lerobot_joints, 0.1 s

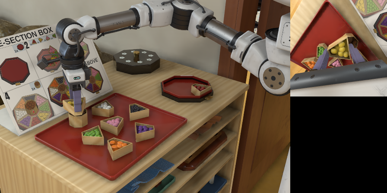R joints 6 107 -98 81 -72 85 10, 725 334 102, 0 1 -100, 89 -45 -1, 57. Torso joints 614. Base. Camera -80 922 630, 59 -66 -46, -74 -67 1
{"j1.pos": 6.0, "j2.pos": 107.0, "j3.pos": -98.0, "j4.pos": 80.8, "j5.pos": -71.7, "j6.pos": 84.7, "j7.pos": 9.7, "grip.pos": 52, "t1.pos": 613.6, "forward.pos": 0.0, "left.pos": 0.0, "turn_left.pos": 0.0}

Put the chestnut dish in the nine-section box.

{"j1.pos": 17.7, "j2.pos": 109.7, "j3.pos": -96.5, "j4.pos": 93.3, "j5.pos": -70.0, "j6.pos": 82.3, "j7.pos": 24.6, "grip.pos": 48, "t1.pos": 613.9, "forward.pos": -0.2, "left.pos": 0.1, "turn_left.pos": 0.0}
